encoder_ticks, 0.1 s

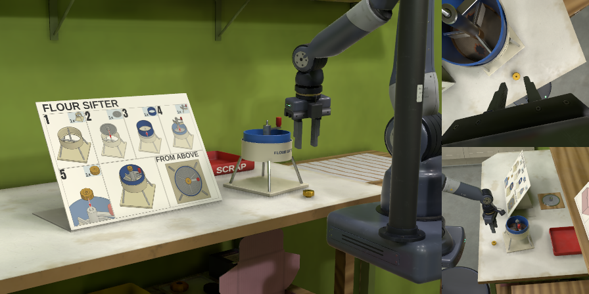R joints -15 10 111 -8 53 24, 384 61 142, 13 -8 -99, -8 -99 7, 37. Torso joints 494. Base. Camera -968 1071 408, 86 -48 -16, -49 -87 1
1879,2159,3315,1957,2650,2320,37,494,0,0,2048

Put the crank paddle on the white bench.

1861,2156,3263,1930,2695,2451,37,494,0,0,2048
